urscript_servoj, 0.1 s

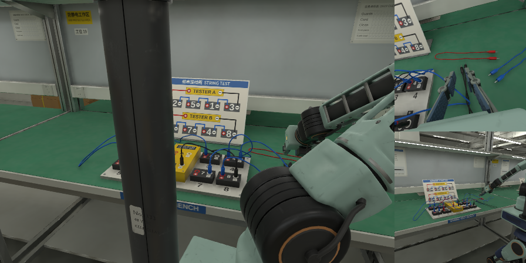R joints 62 48 67 128 38 -27 101, 607 1 960, 75 16 -64, 22 -97 2, 28. Torso joints 351. Base. Camera -262 10 1357, 86 35 -37, 37 -93 -1
servoj([1.0764, 0.8440, 1.1634, 2.2425, 0.6566, -0.4772, 1.7609])
rq_move(203)
set_torso([0.351])
set_base([0.000, 0.000, 0.0000])

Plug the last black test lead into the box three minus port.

servoj([1.0458, 0.9445, 1.1204, 2.2173, 0.5834, -0.5259, 1.7527])
set_base([0.000, 0.000, 0.0001])
